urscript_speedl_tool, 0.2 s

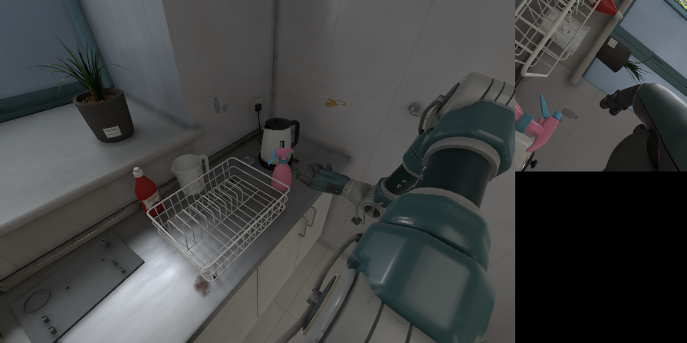R 182 474 576, -18 6 98, -98 -1 -18, 96, tips 15 -12 123, 24 106 124, 6 106 125, -10 40 66, -21 39 59. Base. Head -50 40. Camera 717, 0 64 76, 100 0 0

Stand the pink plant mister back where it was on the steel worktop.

speedl(in_tool([-0.007, -0.003, -0.014, 0.00, 0.00, 0.00]), a=5)
rq_move(1)
set_thumb([0.000, 0.000, 0.000])
set_index([0.000, 0.000, 0.000])
set_middle([0.000, 0.000, 0.000])
set_ring([0.000, 0.000, 0.000])
set_little([0.000, 0.000, 0.000])
set_base([0.000, 0.000, 0.00])
set_head([0.00, 0.00])
